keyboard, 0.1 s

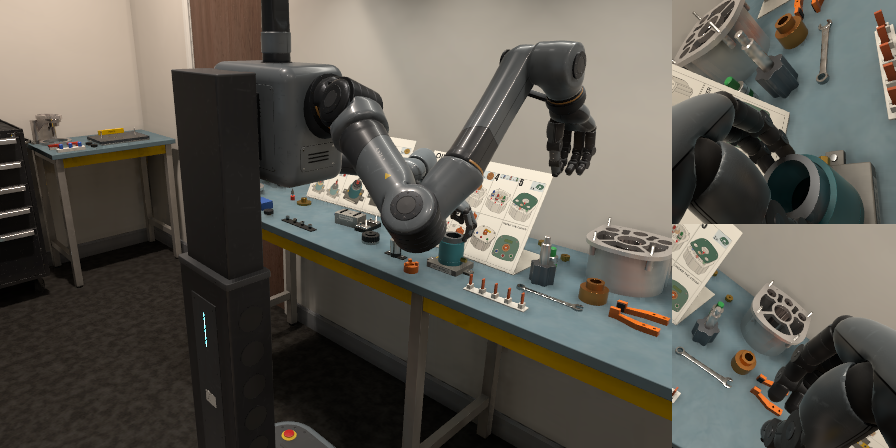R 435 234 996, 0 100 0, 74 0 68, 15, tips 17 31 124, 25 62 125, 6 62 125, -14 63 121. L 334 523 1388, 0 100 0, -96 0 28, 50, tips 17 -12 123, 26 -79 125, 6 -78 124, -14 -43 56. Base. Camera 1443, 0 34 94, 100 -1 0

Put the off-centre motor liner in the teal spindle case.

R> x1 L> thumb 0 5 0 index 0 -3 0 middle 0 -3 0
